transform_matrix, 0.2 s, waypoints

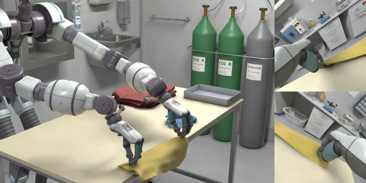R 1015 -230 26, 4 -1 -100, 100 -3 4, 0, tips 19 53 152, 30 63 155, 6 61 154. L 1049 111 36, 20 1 -98, -98 -2 -20, 0, tips 21 -47 152, 29 -67 154, 5 -64 154. Base. Camera 1883 -1396 764, -56 77 -29, 81 59 0
right matrix: 0.034 0.999 0.036 1.015 0.999 -0.034 -0.007 -0.230 -0.005 0.036 -0.999 0.026; gripper: 0.000; thumb: 0.019 0.053 0.152; index: 0.030 0.063 0.155; middle: 0.006 0.061 0.154
left matrix: 0.024 -0.979 0.200 1.049 -1.000 -0.022 0.009 0.111 -0.005 -0.201 -0.980 0.036; gripper: 0.000; thumb: 0.021 -0.047 0.152; index: 0.029 -0.067 0.154; middle: 0.005 -0.064 0.154
base: 0.000 0.000 0.000

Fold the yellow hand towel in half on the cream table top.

right matrix: 0.034 0.999 0.035 1.015 0.999 -0.034 -0.007 -0.231 -0.006 0.036 -0.999 0.025; thumb: 0.023 0.067 0.147; index: 0.030 0.051 0.150; middle: 0.006 0.058 0.152
left matrix: 0.025 -0.979 0.200 1.049 -1.000 -0.023 0.010 0.111 -0.005 -0.200 -0.980 0.036; thumb: 0.023 -0.061 0.147; index: 0.029 -0.059 0.151; middle: 0.006 -0.059 0.152
